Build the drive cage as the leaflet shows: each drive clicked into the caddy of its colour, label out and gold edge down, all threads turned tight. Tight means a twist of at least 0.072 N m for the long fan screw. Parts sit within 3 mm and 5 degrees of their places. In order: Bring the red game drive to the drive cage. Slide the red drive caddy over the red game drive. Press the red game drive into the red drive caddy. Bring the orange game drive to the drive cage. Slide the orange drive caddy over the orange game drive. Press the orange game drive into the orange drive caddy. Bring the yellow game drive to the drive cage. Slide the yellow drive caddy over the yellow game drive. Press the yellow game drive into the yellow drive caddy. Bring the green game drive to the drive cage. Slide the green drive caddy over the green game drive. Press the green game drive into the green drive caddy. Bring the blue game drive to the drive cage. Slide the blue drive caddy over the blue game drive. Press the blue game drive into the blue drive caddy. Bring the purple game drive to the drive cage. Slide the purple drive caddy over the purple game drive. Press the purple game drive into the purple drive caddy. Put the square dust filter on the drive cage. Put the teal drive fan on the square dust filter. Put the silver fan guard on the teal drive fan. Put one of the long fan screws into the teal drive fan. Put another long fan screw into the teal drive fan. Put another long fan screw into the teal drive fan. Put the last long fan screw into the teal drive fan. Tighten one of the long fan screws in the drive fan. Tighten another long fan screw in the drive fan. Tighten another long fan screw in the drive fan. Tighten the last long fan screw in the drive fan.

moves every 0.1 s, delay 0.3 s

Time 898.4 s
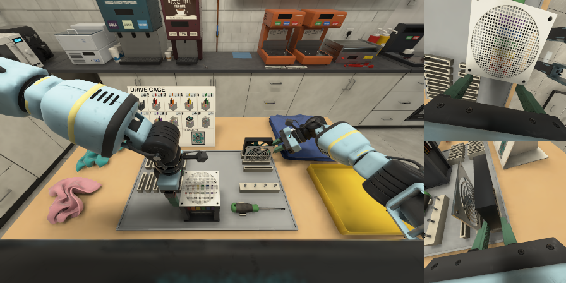C546 R568637360426567499499500600025e611578286 L477614303501600501502501400093e411519294 E500546

R500446498
R499448497498499501500
R494458492494500501500
R489470486491500501500e505485500
R483484480487499501500
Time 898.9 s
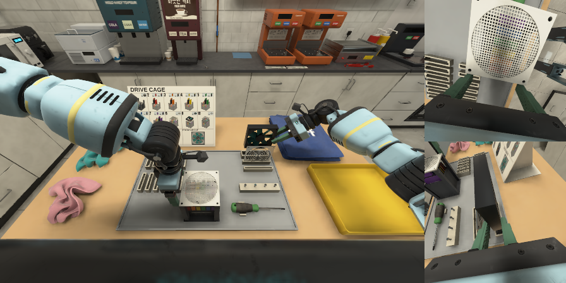C546 R568613360426568499499500600025e619568285 L477614303501600501502501400093e411519294 E500546

R479492476483500501500
R477498473480500500500
R478498472481499500500
R477497473481499501500
R477497473481500501500
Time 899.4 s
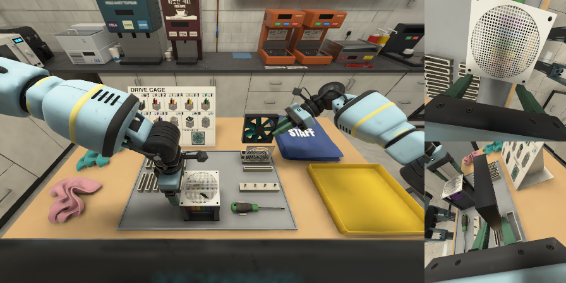C546 R560601350426565483500524597025e620564285 L477614304501600500502500400093e411519295 E500546

R477497473481500501500
R477496473481500501500
R477496473481500500500
R477496473481500500500
R477496474481500501500
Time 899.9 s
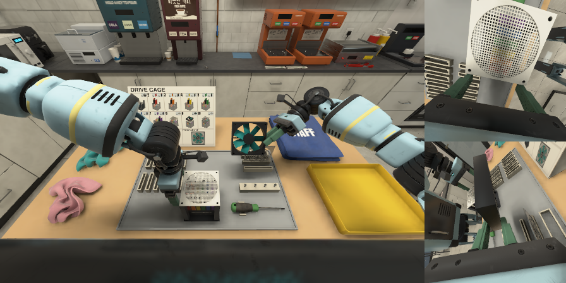C546 R547600335426555461500557582025e618567286 L477614304501600501502500400093e411519295 E500546

R477497474481500501500
R477499474481499501500e496508501
R478501475481499501500
R478503475481500500500
R477506475481500501500
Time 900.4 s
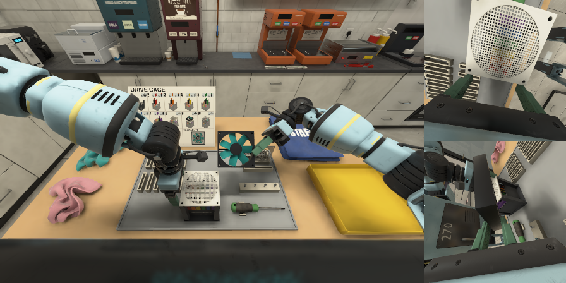C546 R534598320427538444500583556025e615571286 L477614304501600501502501400093e411519295 E500546

R477511475481500501500
R478512476481500500500
R479512478483500500500
R481511480485500501500
R487507485488501501500
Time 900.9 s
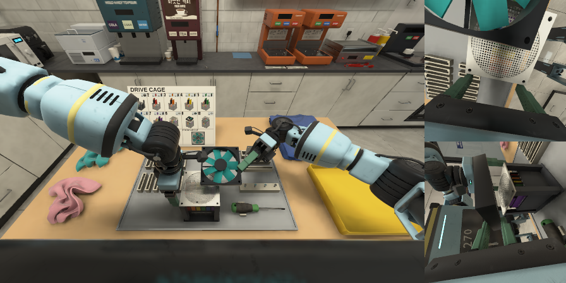C546 R521601306427515434500598522025e611580285 L477614303501600501502501400093e411519294 E500546

R492504491493500500500
R497502496497500500500
R499501499
hold
hold
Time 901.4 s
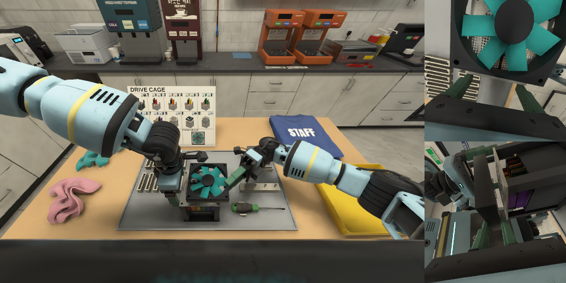C546 R513605297427500432501600500025e608586284 L477614303501600501502501400093e411519294 E500546

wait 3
R499504500501500501500
R498508500
R498508500
R499506500501499500500
hold
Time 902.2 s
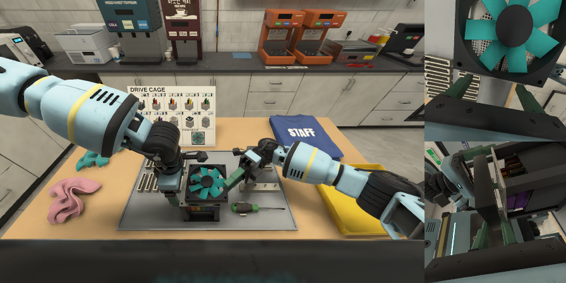C546 R513607297427500432500600501025e607587284 L477614303501600501502501400093e411519294 E500546

hold
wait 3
R500500500500500500511
hold
hold
hold
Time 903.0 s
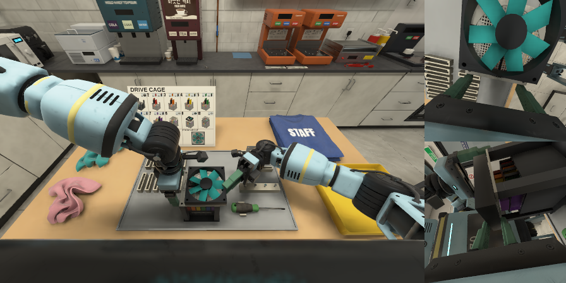C546 R513609297427501431500600501025e606587284 L477614303501600501502501400093e411519294 E500546

R501501500500503500500
R501500501500507500500
R502500502500513501500
R503500503500521501500
R505500504500527500500e536498468
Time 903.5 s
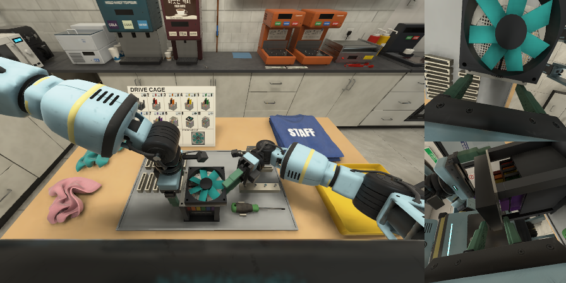C546 R513609297425501434501600501036e609588282 L477614303502600501502501400093e411519294 E500546

R506500505500529500500
R506500506500527501500
R505501505499524501500
R504500504500519500500
R504500503500512500500
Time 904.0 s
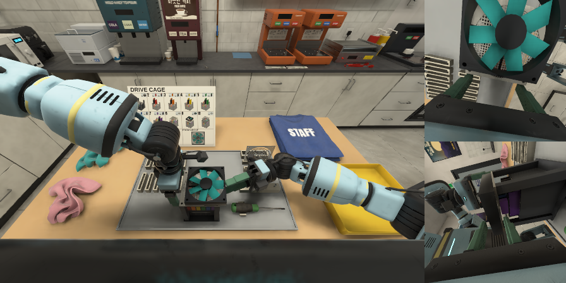C546 R514609300404501472501600501036e626588266 L477614303501600501502501400093e411519295 E500546

R502500502504506501524
R500500501512503501500
R500500499523501500500
R500500500535500500500
R500500500542499500500
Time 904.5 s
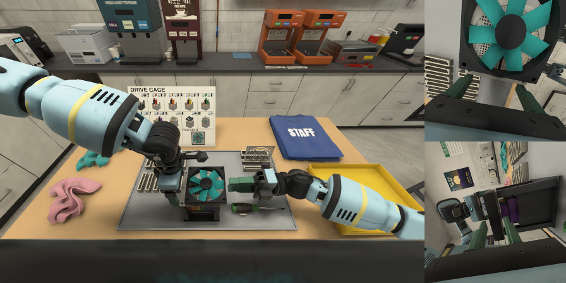C546 R516609301400500498500600506047e630589257 L477614303501600501502501400093e411519295 E500546

R500500500545499500500
R500500500546500501500e496511492
R500500500546500501500
R501500500544500500500
R500500500540500500500
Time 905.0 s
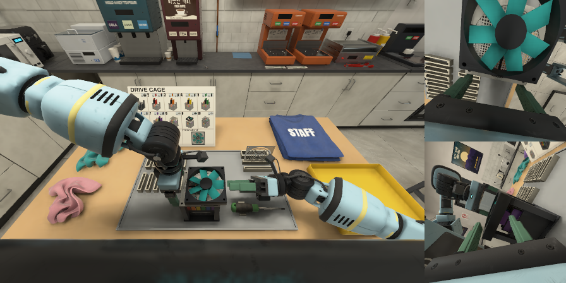C546 R516609301400501498499570571060e628595253 L477614303501600501502501400093e411519295 E500546

R500500499531500501500
R500500500521500501500
R498500500511500500500
R494500500504500500500
R491500500
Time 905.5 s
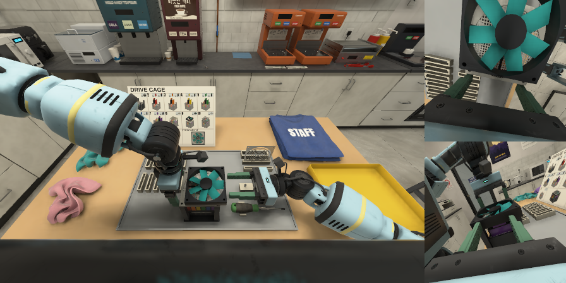C546 R516609301400500498498506600060e625601249 L477614303501600501502501400093e411519294 E500546

R491501499
R494500499
R497499500
hold
hold
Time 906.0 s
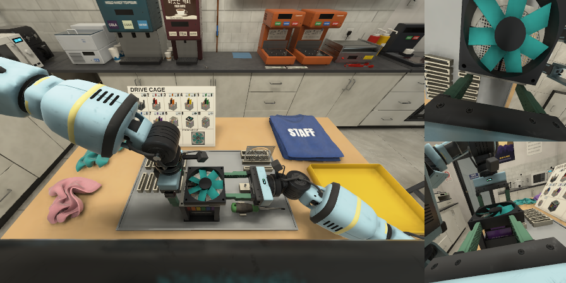C546 R512609301400500498498499600060e623602250 L477614303501600501502501400093e411519294 E500546

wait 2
R498501500
R496501500
R495500500
R495500500
R495500499
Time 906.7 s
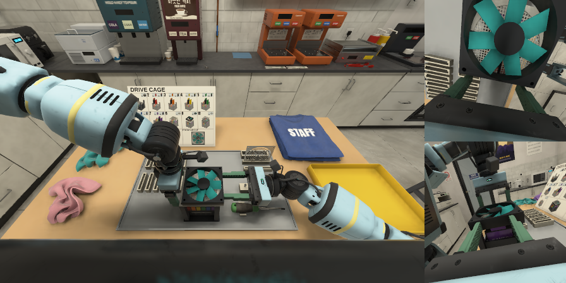C546 R511609301400500498498499600060e622603250 L477614303501600501502501400093e411519295 E500546

R495500500
hold
hold
hold
hold
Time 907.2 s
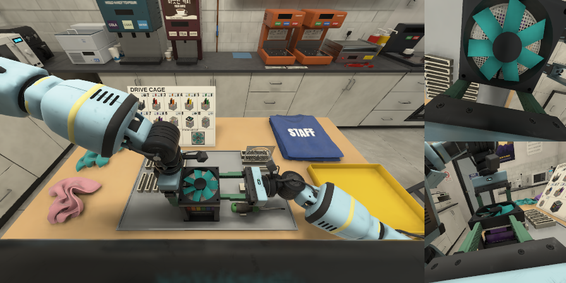C546 R509609301400500498498499600060e621603251 L477614303501600501502501400093e411519294 E500546

hold
R508500500
R519500502500500499500
R534502508500500497500
R546504514500500494500e522477495
R550505518500500492500e522474497
R550505520500501492466e518476498
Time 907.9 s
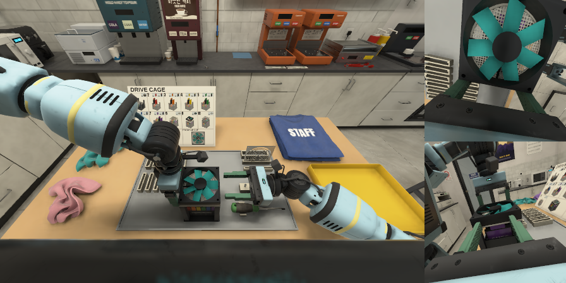C546 R517609302400502498498499600060e626600249 L477614303502600501502501400093e411519295 E500546

R550506520499501492500
R550505520500500491500
R550505520500500491500
R549506520500500492500
R548507521500500492500
